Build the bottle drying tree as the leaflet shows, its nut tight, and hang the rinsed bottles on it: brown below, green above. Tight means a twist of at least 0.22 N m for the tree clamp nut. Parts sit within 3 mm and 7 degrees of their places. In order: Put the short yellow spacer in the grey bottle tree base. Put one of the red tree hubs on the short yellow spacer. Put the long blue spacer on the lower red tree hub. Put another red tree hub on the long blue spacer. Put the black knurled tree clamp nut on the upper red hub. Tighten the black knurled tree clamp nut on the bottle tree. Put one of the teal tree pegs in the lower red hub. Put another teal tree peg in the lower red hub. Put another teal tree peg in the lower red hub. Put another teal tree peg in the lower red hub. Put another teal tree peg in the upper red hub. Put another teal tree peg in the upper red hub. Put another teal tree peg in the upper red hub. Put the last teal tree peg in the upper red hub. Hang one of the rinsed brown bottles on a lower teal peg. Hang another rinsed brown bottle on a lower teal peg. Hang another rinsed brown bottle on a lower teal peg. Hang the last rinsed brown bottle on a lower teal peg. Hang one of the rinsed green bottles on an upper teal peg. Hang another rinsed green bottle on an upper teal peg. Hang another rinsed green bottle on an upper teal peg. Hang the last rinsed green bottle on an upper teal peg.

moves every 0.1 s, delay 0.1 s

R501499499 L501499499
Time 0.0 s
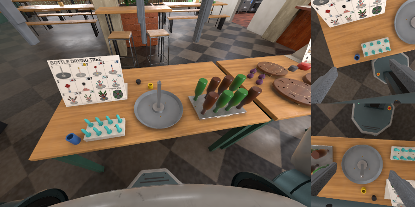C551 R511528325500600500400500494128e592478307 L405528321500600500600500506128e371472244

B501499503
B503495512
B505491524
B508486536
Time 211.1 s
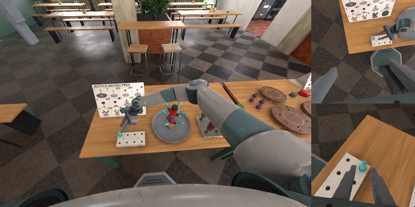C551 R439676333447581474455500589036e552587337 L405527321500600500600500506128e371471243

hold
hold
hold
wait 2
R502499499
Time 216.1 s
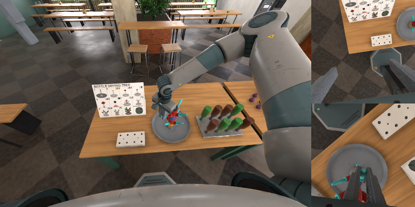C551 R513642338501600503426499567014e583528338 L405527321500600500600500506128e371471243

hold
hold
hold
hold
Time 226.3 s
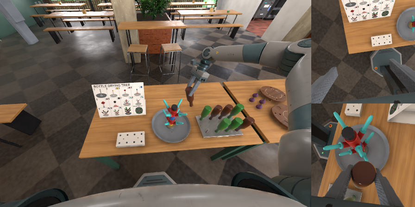C551 R556631381472593476488521597051e619540325 L405527321500600500600500507128e370471243

R439504536500519486500
R437504532501519486500e418498531
R435504527501520485500
R433505520502521485500
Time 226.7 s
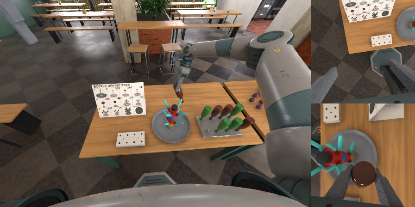C551 R537633393482596480512522597051e596539336 L405527320500600500600500506128e371471243

R432505513503522485500
R431506506504523484500e421508509
R432506500504523484500
R434509495504524484500
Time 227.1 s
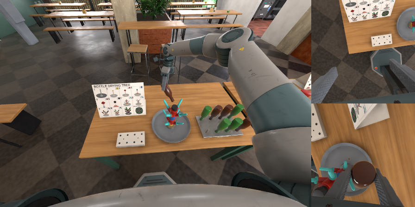C551 R515635398495599485538516591051e570539342 L405527320500600500600500506128e371471242

R439513491504523485500e422522497
R453519486504520487500e439525496
R469524482504516490500
R487522483503511493500
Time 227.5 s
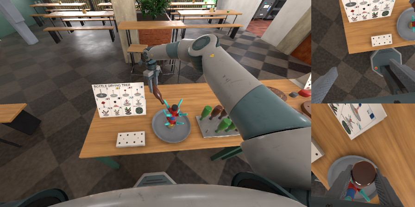C551 R497640395508599489561504579051e547544342 L405527320500600500600500507128e371471243

R499517486
hold
R503504494
R501500497499500500500
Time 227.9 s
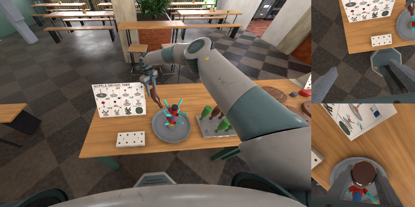C551 R495645392512599490567500574051e543546342 L405527320500600500600500506128e371471243

hold
hold
hold
R505503496
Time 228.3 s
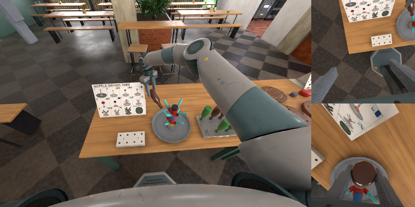C551 R495646391512599489567500575051e543547342 L405527320500600500600500507128e371471243

R509508494
R511512492
R512514490
R515517487e514510503
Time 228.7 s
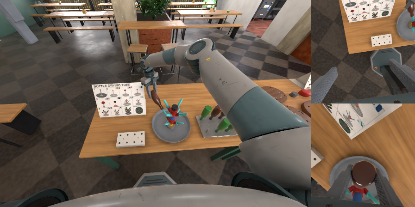C551 R497648390512599489567500575051e545547342 L405527320500600500600500506128e371471243

R517521485e521514503
R519524483e521516503
R519525483e520515502
R516521485
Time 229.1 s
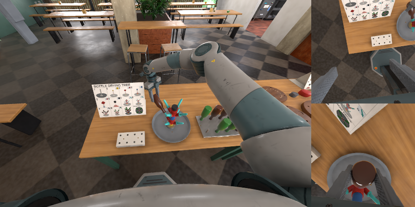C551 R502656386512599489567500575051e551550343 L405527320500600500600500506128e371471243

R511515489
R506509493
R503504496
hold
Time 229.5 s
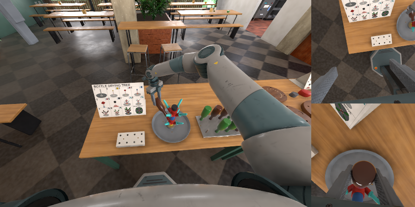C551 R505661383513599489567500575051e555553343 L405527320500600500600500506128e371471243

hold
hold
hold
R502500499500501501516
hold
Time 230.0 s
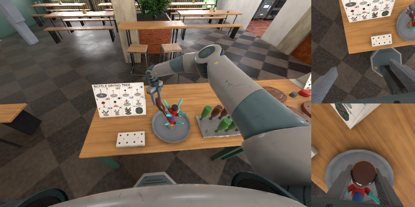C551 R505661383513599489567500575051e555553343 L405527321500600500600500507128e371471243

R501499499
R501498499
R500494499
R500487500
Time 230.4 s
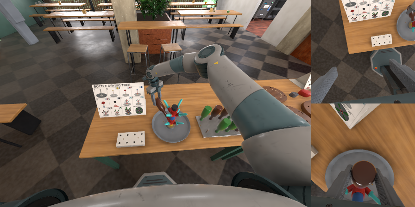C551 R505661383512599489567500574067e555553343 L405527321500600500600500506128e371471243

R498473502
R498460503
R501448503501499501500
R510443502501499502500
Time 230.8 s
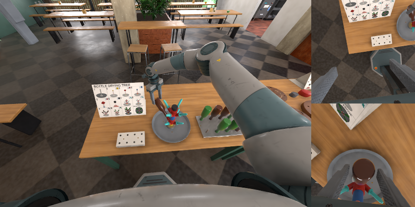C551 R504654383512599489567500574067e556549343 L405527320500600500600500507128e371471243

R525444500502498504500
R540448497503497505500
R552456494503497506500e565463488
R559463491504496507504e571468484
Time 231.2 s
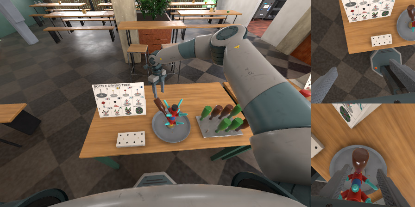C551 R510637384509599491566501575067e567536342 L405527320500600500600500506128e371471243

R563470490504496507500e574476480
R565476489504496507500e576484476
R567482489504496508500e576490472
R568487488504496508500
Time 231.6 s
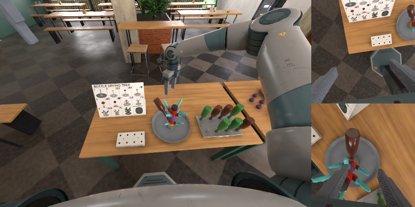C551 R529627382502600497562501578071e591526336 L405527320500600500600500506128e371471243

R569493488504496508500
R569499488504496508500
R569505488504496507500
R568510488504496507500e562516458
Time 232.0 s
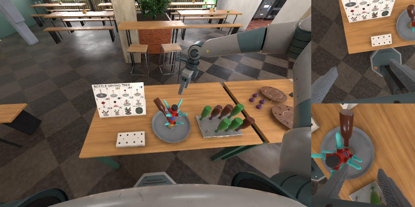C551 R550624378493600502558503581071e615526324 L405527321500600500600500507128e371471243

R567514488505496507500e560526456
R566517488505496507500e558533453
R566519488505497507500e553535452
R566521488505497507500e546531452
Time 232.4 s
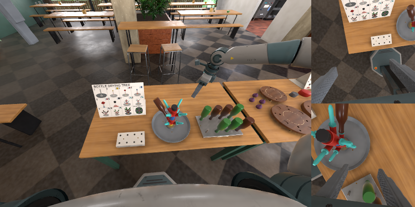C551 R572628375484599506554503584071e636533310 L405527321500600500600500506128e370471243

R565524489505497507500e539527454
R564525489505496507500
R563527489505496506500
R563528489505496506500
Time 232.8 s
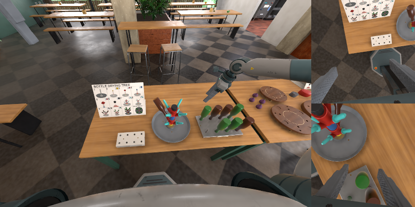C551 R592635372476596511551503586071e649542294 L405527321500600500600500507128e370471243

R562529490506497506500
R560530489505497506500
R554527491505497505500
R546523492504497504500
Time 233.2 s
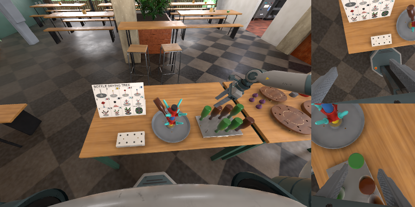C551 R612645368468594515547502588071e657550282 L405527321500600500600500507128e370471243

R534517494504498503500
R522511496
R512506496501500501500
hold
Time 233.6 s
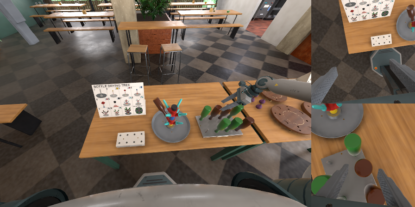C551 R625652366464592518544500590071e659554277 L405527321500600500600500507128e370471244

hold
hold
hold
R497503500
R495508501
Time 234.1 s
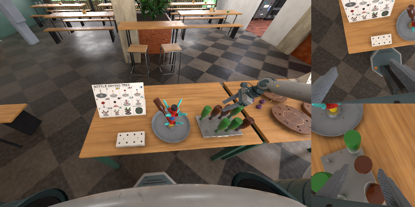C551 R626653366464591518545500590071e659555277 L405527321500600500600500507128e370471243

R491518503e493502516
R488526505
R486531505
R486530505
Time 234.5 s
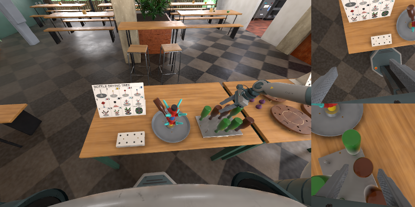C551 R624659368464591518544500590071e657556280 L405528321500600500600500506128e370472244

R489524504
R493516503
R496509500
R497503500
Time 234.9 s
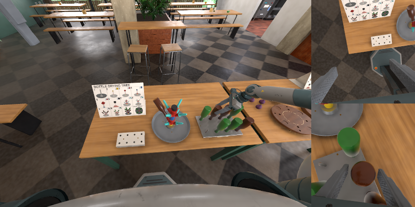C551 R621667369464591518545500590071e655559285 L405528321500600500600500506128e370472243

hold
hold
R499499499500500500466
hold
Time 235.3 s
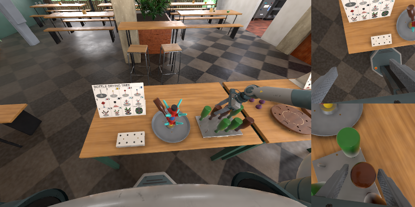C551 R620668369464591518545500590071e654560286 L405528321500600500600500507128e370472243

hold
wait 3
R500492499
R500484499
R499470499
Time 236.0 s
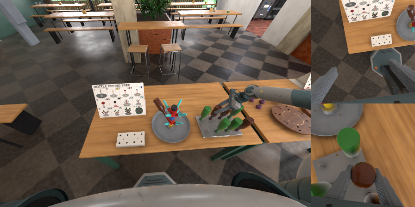C551 R620667369464591518545500590051e654559286 L405528321500600500600500506128e370472243

R499459499
R497454501
R494456506499501501500
R485464519496505503500
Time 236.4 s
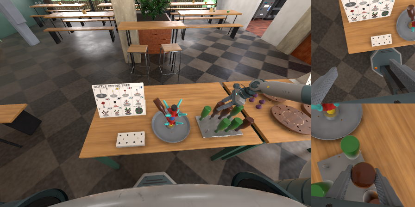C551 R620656369464591518545500589051e656556282 L405528321500600500600500506128e370472243

R477473534492508504500e479491539 Le501501503
R468482548489512505500e466495558
R462488556487514506500e456499567
R458493558486515506500e448506569
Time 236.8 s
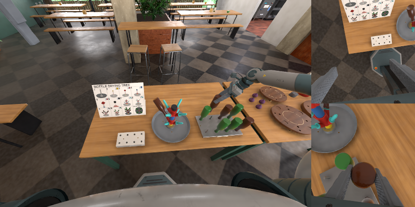C551 R613647381461591513552511585051e652553291 L405527321500600500600500507128e370471244

R455495557485516506500e440513570
R450496550483518507500e435514566
R445497541481521507500e434517559
R442498526479522507500
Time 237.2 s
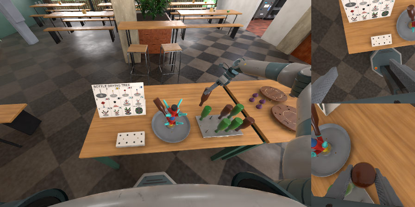C551 R599646398455589504565530570051e635555312 L405527321500600500600500506128e370471243

R442497513478523507500
R443497498477522507500
R445497487476522507500
R450497480478520506500
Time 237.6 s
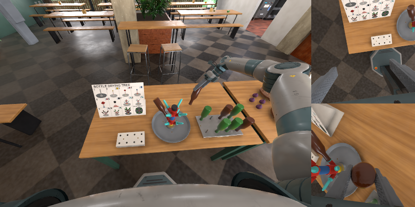C551 R581646403448585494576549542051e620559325 L405527320500600500600500506128e370471242

R457497478480517505500
R468497480485513504500
R478497485490509503500
R488498490494505502500
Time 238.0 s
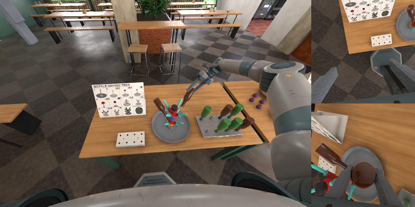C551 R568645397442580487579560516051e617559326 L405527320500600500600500506128e370471243

hold
hold
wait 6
R498503496
R495507493
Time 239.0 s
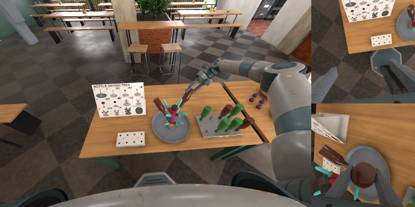C551 R566645395440579486578561512051e618560326 L405527321500600500600500506128e370471243

R493512490e499505500
R491514488e499504500
R489518486
R486521483
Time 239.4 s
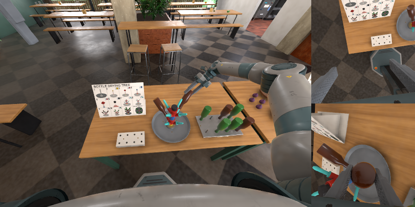C551 R564649393440579486578561512051e618560325 L405527321500600500600500506128e370471243

R484524481
R484524481
R487520484
R490515487
